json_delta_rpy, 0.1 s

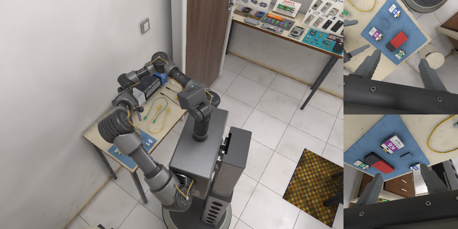R 515 -177 937, -32 40 -86, -65 -75 -11, 73. L 456 -51 1091, 0 0 -100, -29 96 0, 75. Base. Camera -38 522 2158, 23 -55 -81, -94 -34 -3

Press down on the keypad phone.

{"right": {"position": {"x": 8.4, "y": 16.5, "z": -9.1}, "rotation": {"roll": 1.6, "pitch": 1.3, "yaw": 0.2}, "grip": 0.37}, "left": {"position": {"x": 0.6, "y": 0.3, "z": -5.2}, "rotation": {"roll": 0.0, "pitch": 0.0, "yaw": 9.0}, "grip": 0.55}}
